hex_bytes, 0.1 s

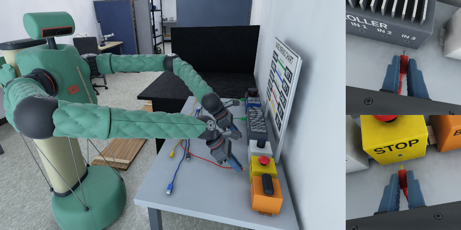R 222 548 613, 62 77 -17, -26 0 -96, 12. L 285 547 835, 63 76 -17, -26 0 -97, 12. Base. Camera 586, -2 46 89, 100 4 0

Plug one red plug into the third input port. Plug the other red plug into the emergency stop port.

81080380F800800800FFF81480480F800800800FFF800800800
